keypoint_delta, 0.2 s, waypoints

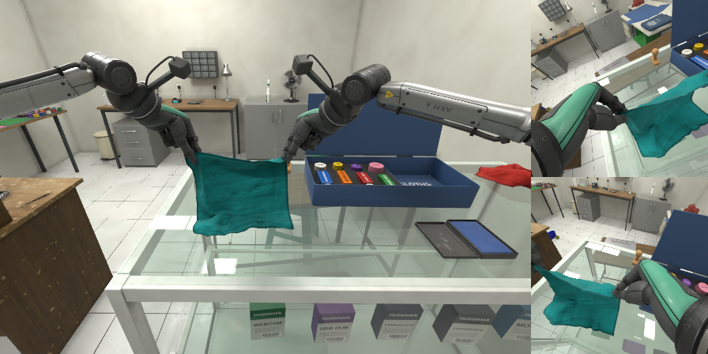R 47 207 504, -51 86 -1, 0 1 100, 0, tips 7 45 124, 18 44 123, 6 46 63, -10 43 56, -22 42 51. L -162 209 500, 31 95 -1, 0 0 -100, 0, tips 15 -40 125, 24 -50 125, 7 -50 126, -10 -43 56, -22 -42 51. Base. Head 0 23. Camera 368, 0 46 89, 100 0 0

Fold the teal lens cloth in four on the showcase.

R500519519500501503500501503t510520494i503485493m500499500r500500500l500500500 L500518519500501501500501501t501485495i497507497m499508496r500500500l500500501
